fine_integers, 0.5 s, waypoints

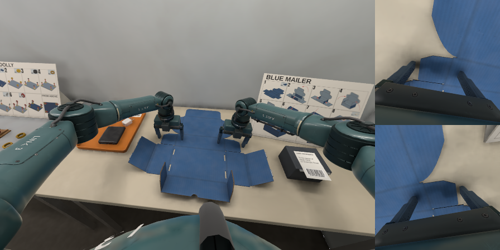R 586 -130 16, 0 7 -100, -1 -100 -7, 105. L 586 162 15, 0 -5 -100, -1 -100 5, 105. Base. Camera 110 12 537, 74 10 -67, 14 -99 0
58605,-13027,1607,-30759,206,3,10510,58640,16226,1539,30871,-81,-8,10519,0,0,0

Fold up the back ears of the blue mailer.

58652,-11561,1336,-30622,150,81,10521,58640,14797,1284,30797,-86,-38,10530,7,2,0
